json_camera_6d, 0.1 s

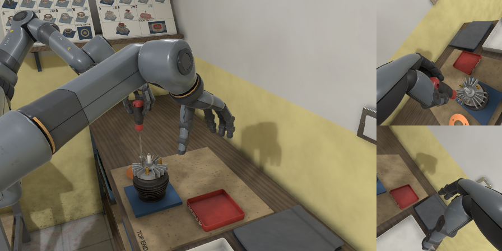R 28 29 682, 1 90 44, 68 -33 66, 96, tips 17 -13 122, 29 106 123, 6 107 125, -18 107 121. L -165 -51 1015, 2 90 44, -100 1 1, 30, tips 17 -24 124, 26 -69 124, 6 -72 125, -13 -40 67. Base. Camera 738, -2 -90 -43
{"right": {"position": [0.028, 0.029, 0.682], "rotation": [-0.735, -0.285, 0.615, 0.677, -0.329, 0.658], "gripper": 0.096, "thumb": [0.017, -0.013, 0.122], "index": [0.029, 0.106, 0.123], "middle": [0.006, 0.107, 0.125], "ring": [-0.018, 0.107, 0.121]}, "left": {"position": [-0.165, -0.051, 1.015], "rotation": [-0.007, 0.439, -0.898, -1.000, 0.014, 0.014], "gripper": 0.030, "thumb": [0.017, -0.024, 0.124], "index": [0.026, -0.069, 0.124], "middle": [0.006, -0.072, 0.125], "ring": [-0.013, -0.040, 0.067]}, "base": [0.000, 0.000, 0.000]}

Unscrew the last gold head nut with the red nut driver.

{"right": {"position": [0.029, 0.029, 0.681], "rotation": [-0.736, -0.286, 0.614, 0.677, -0.329, 0.658], "gripper": 0.096, "thumb": [0.017, -0.013, 0.122], "index": [0.029, 0.106, 0.124], "middle": [0.006, 0.107, 0.125], "ring": [-0.018, 0.107, 0.121]}, "left": {"position": [-0.164, -0.051, 1.015], "rotation": [0.189, 0.422, -0.887, -0.982, 0.092, -0.165], "gripper": 0.011, "thumb": [0.018, -0.037, 0.120], "index": [0.026, -0.065, 0.123], "middle": [0.006, -0.065, 0.122], "ring": [-0.013, -0.040, 0.064]}, "base": [0.000, 0.000, 0.000]}
